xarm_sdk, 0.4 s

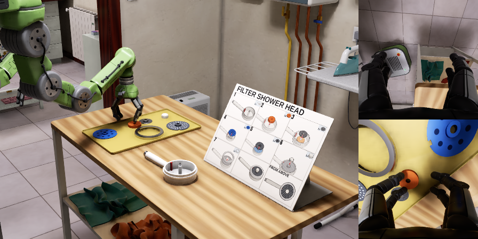R 563 -164 45, -1 0 -100, -43 90 1, 54, tips 18 -36 147, 18 34 146, -18 34 146, -18 -34 146. L 454 294 61, 0 0 -100, 97 -26 0, 126, tips 18 74 147, 18 -74 147, -18 -74 147, -18 74 147. Base. Camera -836 -1456 806, 75 55 -38, 59 -81 0
right.set_servo_cartesian([562.8, -164.2, 45.1, 179.7, -0.2, -154.3])
right.set_gripper_position(362)
right.move_thumb(18.4, -35.7, 146.6)
right.move_index(18.4, 33.9, 146.2)
right.move_middle(-18.4, 33.9, 146.2)
right.move_ring(-18.4, -33.9, 146.3)
left.set_servo_cartesian([454.4, 293.7, 60.9, -180.0, 0.1, 74.8])
left.set_gripper_position(850)
left.move_thumb(18.4, 74.0, 146.6)
left.move_index(18.4, -74.1, 146.5)
left.move_middle(-18.4, -74.1, 146.5)
left.move_ring(-18.4, 74.1, 146.5)
base.move(0.0, 0.0, 0.0)

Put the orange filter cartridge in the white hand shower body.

right.set_servo_cartesian([576.7, -180.0, 40.7, 180.1, -0.2, -185.9])
right.set_gripper_position(387)
right.move_thumb(18.4, -36.7, 146.6)
right.move_index(18.4, 36.9, 146.2)
right.move_middle(-18.4, 36.9, 146.2)
right.move_ring(-18.4, -36.9, 146.3)
left.set_servo_cartesian([454.5, 293.7, 60.8, -179.9, 0.1, 74.8])
base.move(-0.1, 0.0, 0.0)
